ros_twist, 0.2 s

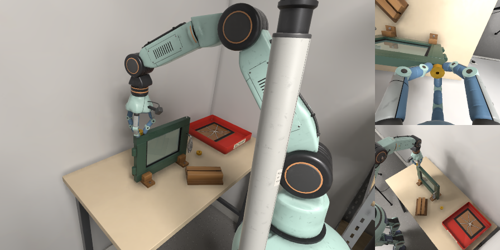R 454 269 1009, 0 0 -100, 5 100 0, 23, tips 0 -19 146, 17 10 146, -17 11 146. Base. Camera -270 519 1450, 75 -48 -46, -48 -87 11

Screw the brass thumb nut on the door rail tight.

twist: {linear: {x: 0.000, y: 0.002, z: 0.000}, angular: {x: 0.01, y: 0.01, z: -2.21}}
gripper: {position: 0.009}
thumb: {thumb_x: 0.000, thumb_y: 0.000, thumb_z: 0.000}
index: {index_x: 0.000, index_y: 0.000, index_z: 0.000}
middle: {middle_x: 0.000, middle_y: 0.000, middle_z: 0.000}
cmd_vel: {linear: {x: 0.000, y: 0.000}, angular: {z: 0.00}}
